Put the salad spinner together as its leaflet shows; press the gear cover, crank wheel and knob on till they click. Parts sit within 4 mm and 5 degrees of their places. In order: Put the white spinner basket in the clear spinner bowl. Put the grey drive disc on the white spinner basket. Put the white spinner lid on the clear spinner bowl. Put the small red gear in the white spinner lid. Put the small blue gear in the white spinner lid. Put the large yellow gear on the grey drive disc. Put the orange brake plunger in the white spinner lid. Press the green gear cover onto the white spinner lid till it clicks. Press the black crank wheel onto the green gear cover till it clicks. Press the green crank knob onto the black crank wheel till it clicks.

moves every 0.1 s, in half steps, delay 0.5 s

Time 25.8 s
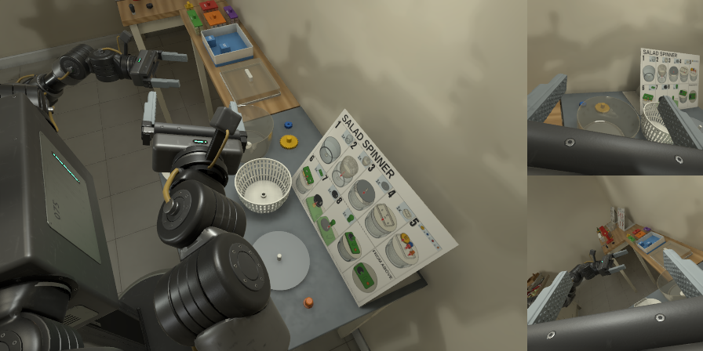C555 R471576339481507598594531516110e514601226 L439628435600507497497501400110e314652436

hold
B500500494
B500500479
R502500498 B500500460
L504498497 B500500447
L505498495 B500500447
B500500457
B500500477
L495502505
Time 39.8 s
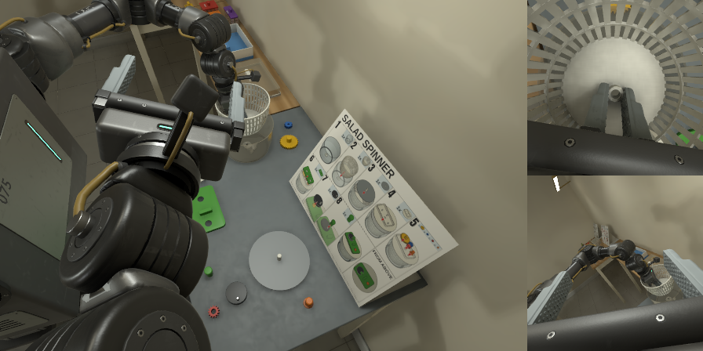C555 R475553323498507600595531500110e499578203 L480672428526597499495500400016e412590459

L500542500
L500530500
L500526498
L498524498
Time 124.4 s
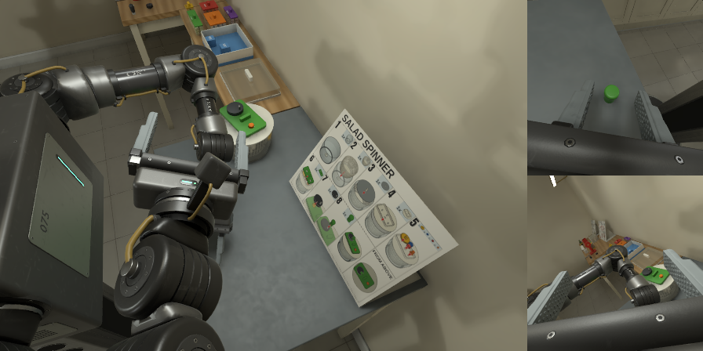C555 R475574323498507600595531500110e499599203 L459689316490562422401500512050e451623427

L498530488
L499526496
L498516500
hold
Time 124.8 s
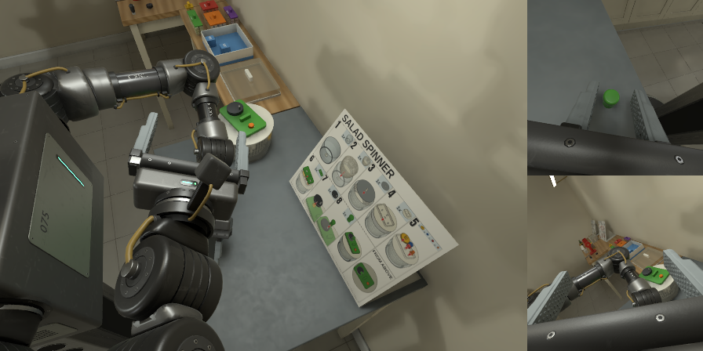C555 R475574323498507600595531500110e499599203 L459692313490562422401500512040e452625425

L500500500
L500500500500500500460
hold
hold
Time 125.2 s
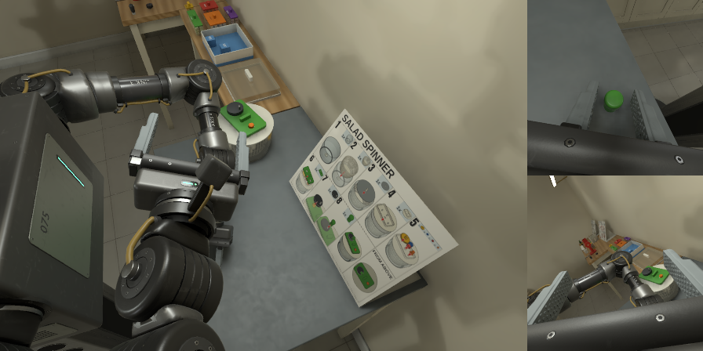C555 R475574323498507600595531500110e499599203 L459698310490562422401500512040e453630421

hold
hold
hold
hold
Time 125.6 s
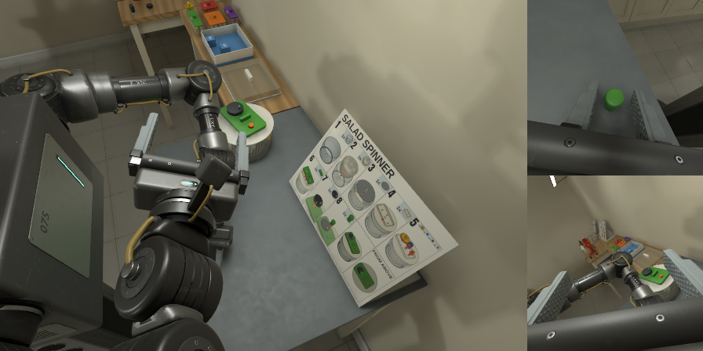C555 R475574323498507600595531500110e499599203 L458698310490562422401500512040e453630421

hold
L504480522500492500500
L509460545500484500500
L515444577500474500500
L516444593500468500500e436454590
L518444604500464500500e421452595
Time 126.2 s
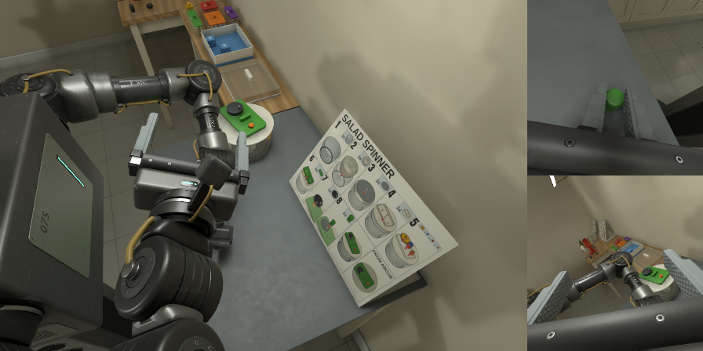C555 R475574323498507600595531500110e499599203 L458698311490562422401500512020e453630421

L516448605500464500500e413454588
L519448606500462500500e404456584
L519450608500462500500e400456574
L519452610500462500500e395458567
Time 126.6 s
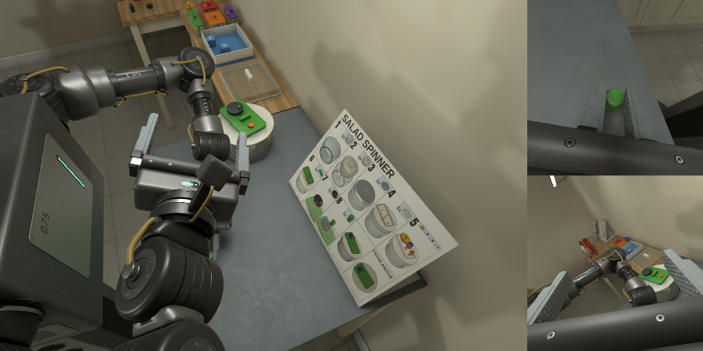C555 R475574322498507600595531500110e499599203 L461690321500562421400500499020e448626430

L519454610500462500500e393464558
L520456612500462500500e392464550
L518458613500462500500
L518458615500462500500
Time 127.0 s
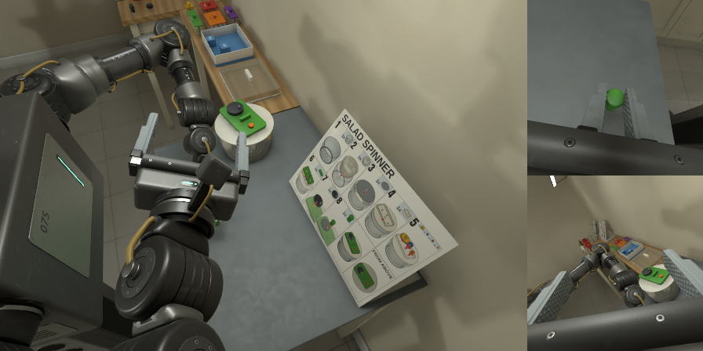C555 R475574323498507600595531500110e499599203 L464679342521562424404500473020e431617448

L518460615500462500500
L519460617500462500500
L519464619500460500500
L519464619500460500500
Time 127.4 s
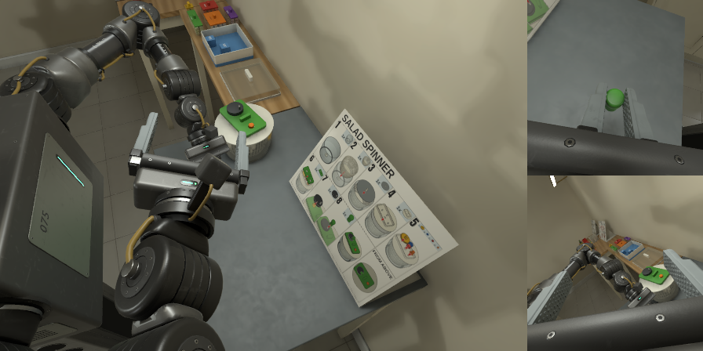C555 R475574323498507600595531500110e499599203 L468670365540562432414500449020e409609460

L517468619500460500500
L517472621502460500500
L517476621502458500500
L517484621500458500500
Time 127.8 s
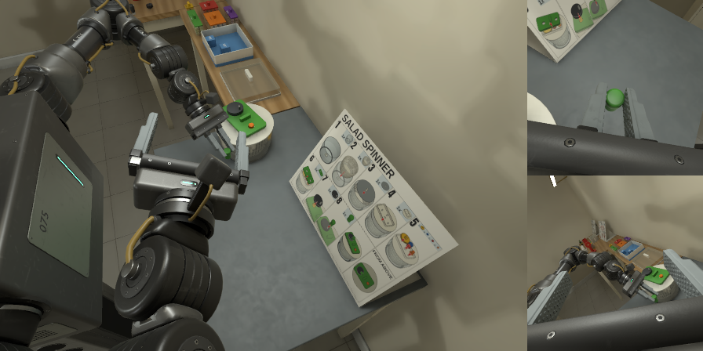C555 R475574323498507600595531500110e499599203 L472662388556561445430500428020e389604466

L514494615500462500500
L511502588500472500500
L507508556502482500500
L503508526502490500500
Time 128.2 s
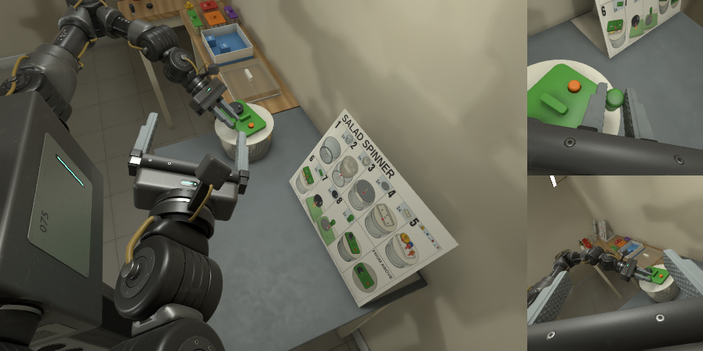C555 R475574323498507600595531500110e499599203 L476656412569562463453500412020e373603466

L502504510
L500500502500498500500
hold
hold
